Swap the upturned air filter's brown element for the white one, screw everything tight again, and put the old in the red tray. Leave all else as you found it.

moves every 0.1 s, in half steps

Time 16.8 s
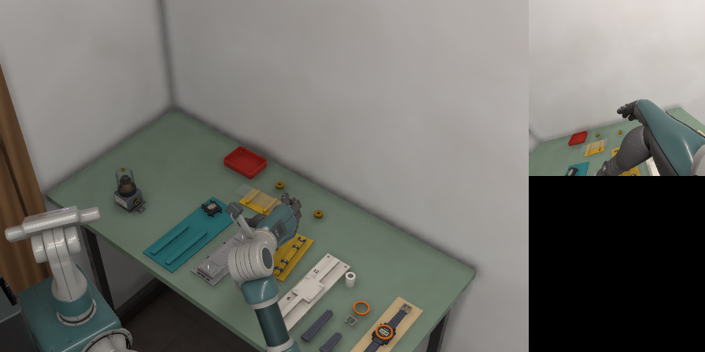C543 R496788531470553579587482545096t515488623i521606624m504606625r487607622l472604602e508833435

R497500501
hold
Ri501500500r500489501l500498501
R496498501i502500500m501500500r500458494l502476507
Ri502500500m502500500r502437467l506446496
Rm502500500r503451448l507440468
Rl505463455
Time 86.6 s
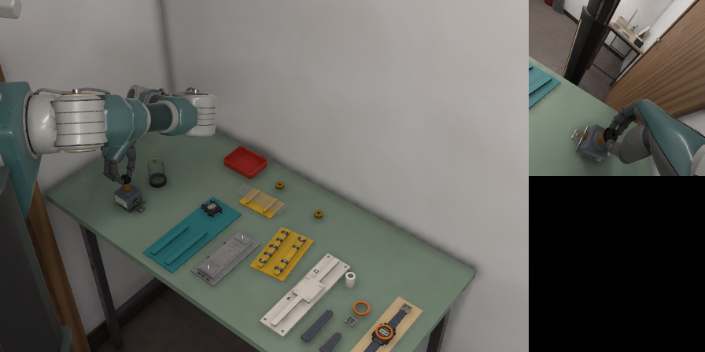C543 R398836613499600500437499422015t516532624i524562625m505561625r490542556l478542551e453753576

R497500494502374498500e415490559
R497500494502374498500e426478552
R499500494502374498500
R499500494502372498500e451478534
R499500496502388498500t499519493i498491497m501491496r500501499
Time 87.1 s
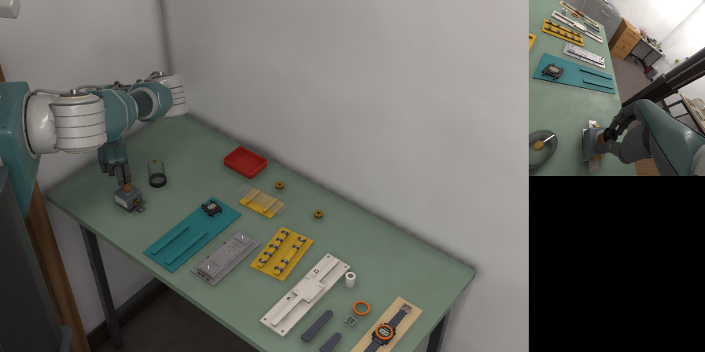C543 R398836612499600499539500408015t516532624i524562625m505561625r490542556l478542551e436749587

R499500496502412498500
R499500496502446500500t500509498i499496499m500496499
R500500498502474500500t501500500i500501500m499499500r500499500
Rt501499500m499500500
Rt501499500i500502500m500502500
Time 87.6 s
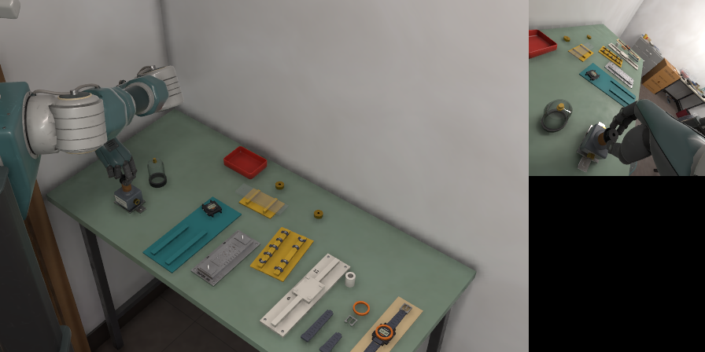C543 R398836612500600500575500433018t516530625i524563625m505562626r490542556l478542551e434747589

Rt501498500i500502500m500503500
Ri500502500
Rt500498500i500502500
Rt500500499i500499500
R498498498500516500500t500497500i500502500m500503500r500499502l500499501
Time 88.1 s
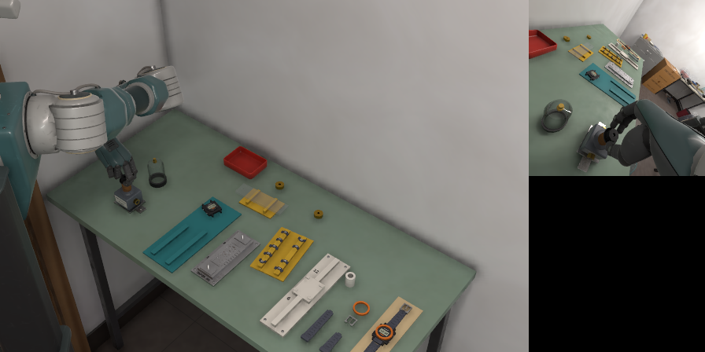C543 R398836612500600500574500433022t516528624i524566625m505565626r490542556l478542551e434747589

R498498498500538500500t499497500m501503500r500499503l500500503
R498500498500570500500r500499507l500499503
R498500498500600500500l501497504e519514484
R498498500500618500500l501498504
R498498502500624500500i500501500r500500502l501499503
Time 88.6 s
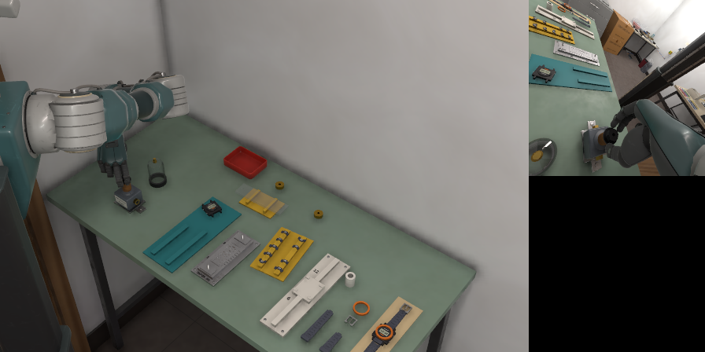C543 R398836613501600500508500400027t516525624i524568625m506568626r490540563l479539557e438750586

R498500500498624502500r500500502e562514462
R500498502500626502500r500500502l500500502
R500498502500626502500
R500498500500624500500r500500501e587502431
R500498498500624500500
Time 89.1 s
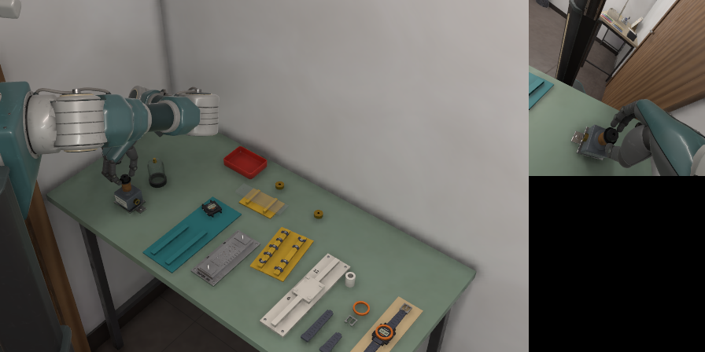C543 R399837613501600499416500446028t516525624i524568625m506568626r490540566l479539559e457752573

R500498498500624502500e582486428
R500498498502612502500
R499498496502590502500
R497498496502574502500
R499500496500570500500
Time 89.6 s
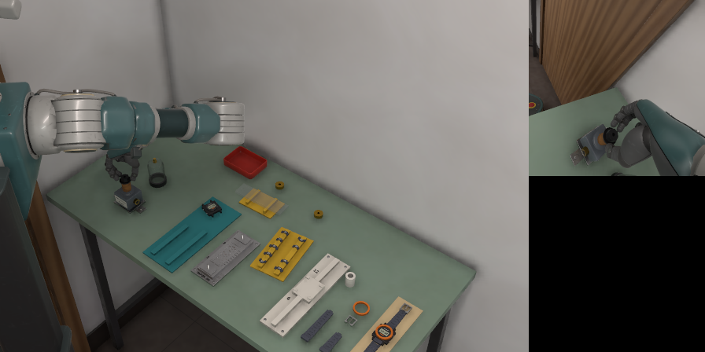C543 R399836613500600500404500526028t516525624i524568625m506568626r490540566l479539559e471748560

R497500494500568500500e519500470
R495498495500564502500e514526453
R495498495500564502500e505552438
R499498496500566500500e498562433
R499500496500576498500
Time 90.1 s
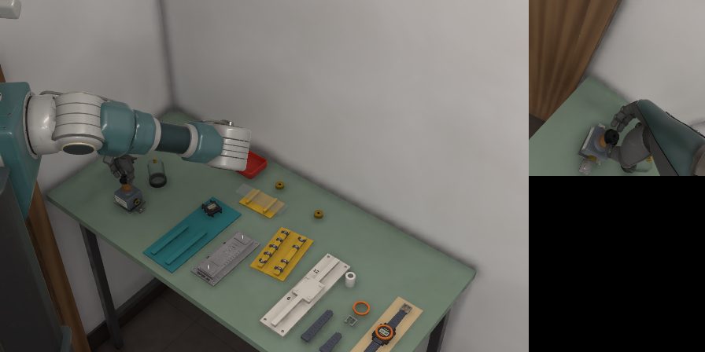C543 R399836613500600500428500570028t516525624i524568625m506568626r490540566l479539559e474755548

R502500498500584498500
R500500498500594500500
R500500498500608500500
R497500496500620500500
R497500496500626498500
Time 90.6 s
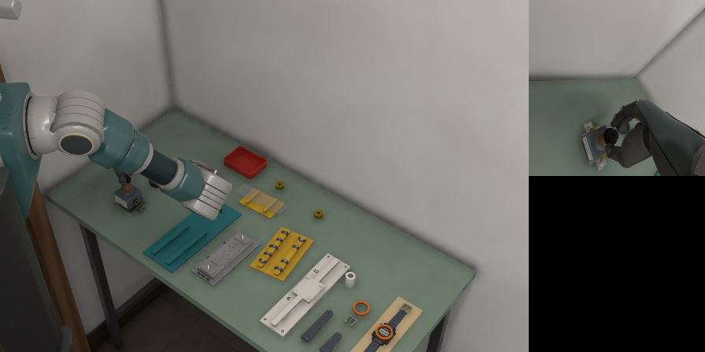C543 R399836612499600500505500600028t516525624i524568625m506568626r490540566l479539559e461776534

R495500497500618498500e380580492
R495500495500596498500
R495500497499566496500
R497500496498532498500
R498498498500510498500
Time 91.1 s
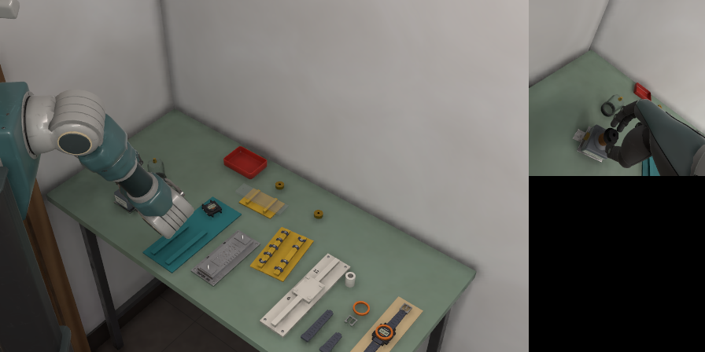C543 R399836612499600500570500572028t516525624i524568625m506568626r490540566l479539559e439789533

hold
hold
Rt499501500i500499500m500498500
Rt499507500i500493500m500494500
Rt500510500i500490500
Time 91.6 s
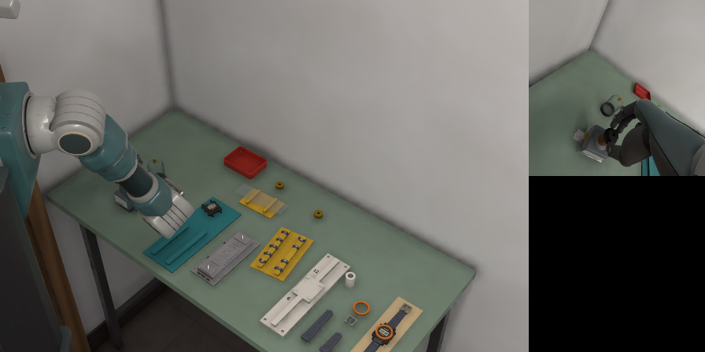C543 R399836612500600500570500572024t515527624i524566625m506566626r490540566l479539559e439789533

Rt500505500i500495500m500494500
Rt500501500i499499500m500498500
Rt501505498i499498499m500497498r500500499
Rt501510497i499495498m500496497r500500497l501501498
Rt501508498i499496499m500497498
R498500498500498500500t501507498r500500497l501500497
R498500498500482500500r500500497l500500498
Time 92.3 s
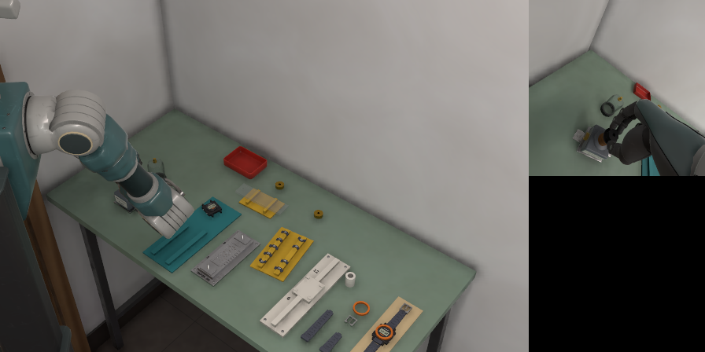C543 R399836612500600500570500572017t515531624i524562625m506563625r490540563l479540557e439789533

R498500500500458500500m500496499r500500497l500500498
R498500500500426500500r500500497l500500498e585458498
R498500500500400500500t501508498r500500497l500501498
R498500500500386500500t501509498m500495498l500501498
R498500500500382500500t501510498i500496499r500501498l500501498e605406527
